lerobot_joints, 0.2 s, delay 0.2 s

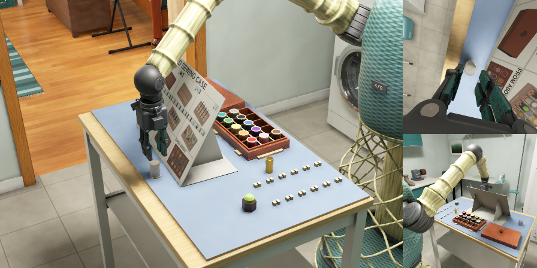R joints 127 12 14 75 -23 -55 111, 906 -249 110, 0 -1 -100, -99 14 0, 35. Torso joints 605. Base. Camera 1631 1027 1032, -49 -70 -51, -81 59 -3
{"j1.pos": 126.7, "j2.pos": 12.0, "j3.pos": 14.0, "j4.pos": 75.3, "j5.pos": -23.3, "j6.pos": -55.0, "j7.pos": 110.9, "grip.pos": 31, "t1.pos": 605.4, "forward.pos": 0.0, "left.pos": 0.0, "turn_left.pos": 0.0}

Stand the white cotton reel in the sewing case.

{"j1.pos": 125.7, "j2.pos": 12.9, "j3.pos": 14.0, "j4.pos": 75.5, "j5.pos": -24.6, "j6.pos": -53.9, "j7.pos": 111.1, "grip.pos": 31, "t1.pos": 604.8, "forward.pos": 0.0, "left.pos": 0.0, "turn_left.pos": 0.0}
